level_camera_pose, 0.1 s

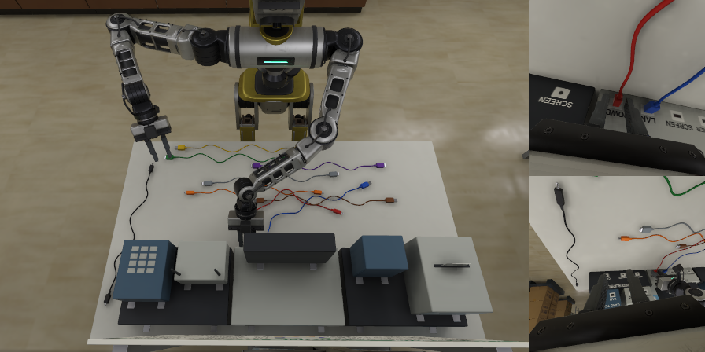R -343 884 510, 19 81 -56, 95 0 32, 33. L -68 1025 252, -1 81 -59, 100 0 -1, 28. Base. Camera 1864, -1 90 44, 100 1 0
R414721378519581444595500532033 L483756313499581441600500499028 B500500500

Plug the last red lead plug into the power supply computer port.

R414721377 L483753316499581441600500498028
